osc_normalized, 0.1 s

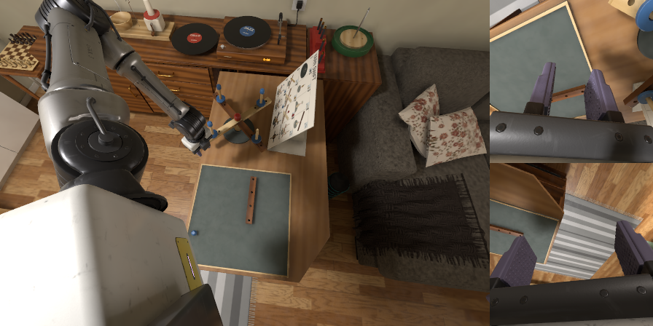R 545 -252 513, 0 0 -100, 0 -100 0, 94. L 171 439 214, 0 1 -100, 90 44 0, 37. Base. Head 66 68. Camera 183 52 903, 15 35 -92, 91 -41 0

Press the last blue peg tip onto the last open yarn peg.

[0.000, 0.000, 0.000, 0.000, 0.000, 0.000, -1.00, -0.081, -0.127, -0.072, -0.005, 0.002, 0.069, 0.22, 0.000, 0.000, 0.000, 0.000, 0.000]
